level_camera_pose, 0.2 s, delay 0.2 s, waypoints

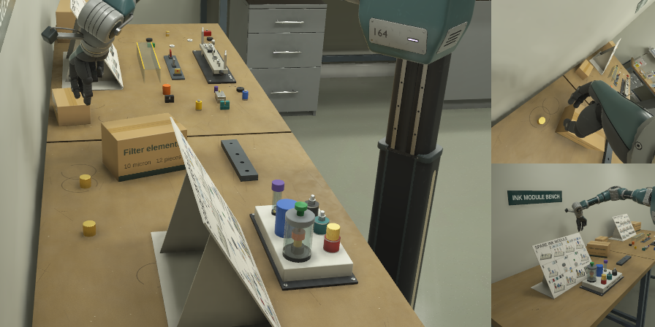R -337 576 1535, 1 100 -1, -47 1 88, 31, tips 15 24 124, 23 70 125, 6 70 125, -10 40 66, -21 39 59. Base. Camera 803, 2 43 90, 100 -5 0
R416644634501600499453501588031t500500500i500500500m500500500r500500500l500500500 B500500500

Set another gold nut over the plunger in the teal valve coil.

R416674634500600499448501586032t499500500m501501500l499500500
